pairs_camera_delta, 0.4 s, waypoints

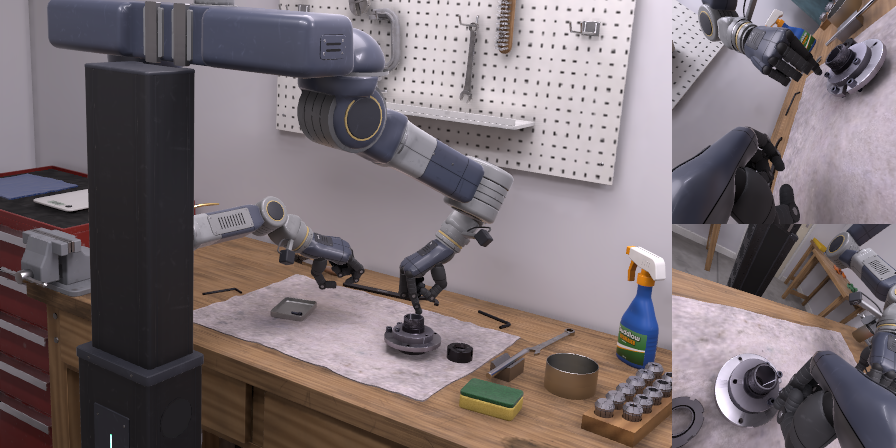R 166 168 1739, -4 96 26, -97 2 -25, 0, tips 21 44 80, 17 48 124, 6 44 74, -10 40 66, -22 39 60. L 12 133 1855, 20 80 56, -97 23 2, 8, tips 17 -30 106, 18 -64 108, 7 -43 74, -10 -40 66, -21 -39 60. Base. Camera 677, 4 -97 -26

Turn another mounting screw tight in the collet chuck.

R: position x=-2 y=+12 z=+2 rotation rx=-0.2 ry=+0.0 rz=-0.3 thumb thumb_x=+1 thumb_y=+0 thumb_z=+0 index index_x=-1 index_y=+3 index_z=+1 middle middle_x=+0 middle_y=+0 middle_z=+0 ring ring_x=+0 ring_y=+0 ring_z=+0 little little_x=+0 little_y=+0 little_z=+1 | L: position x=-1 y=+0 z=+0 grip=+1 thumb thumb_x=+0 thumb_y=+0 thumb_z=+0 index index_x=+0 index_y=+1 index_z=+0 middle middle_x=+0 middle_y=+0 middle_z=+0 ring ring_x=+0 ring_y=+0 ring_z=+0 little little_x=+0 little_y=+0 little_z=+0 | base forward=+0 left=+0 turn_left=+0.0
